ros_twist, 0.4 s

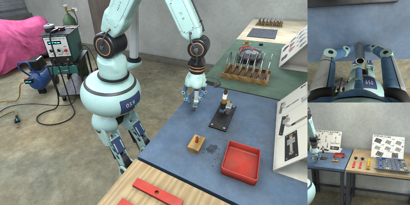R 385 82 41, 0 0 -100, -43 -90 0, 28, tips 0 -22 147, 19 12 147, -18 10 146. Base. Camera 701 -571 518, -54 64 -55, 78 62 -4

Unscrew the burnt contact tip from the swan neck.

twist: {linear: {x: 0.004, y: -0.008, z: 0.066}, angular: {x: 0.00, y: 0.00, z: 0.00}}
gripper: {position: 0.028}
thumb: {thumb_x: 0.000, thumb_y: 0.000, thumb_z: 0.000}
index: {index_x: 0.000, index_y: 0.000, index_z: 0.000}
middle: {middle_x: 0.000, middle_y: 0.000, middle_z: 0.000}
cmd_vel: {linear: {x: 0.000, y: 0.000}, angular: {z: 0.000}}
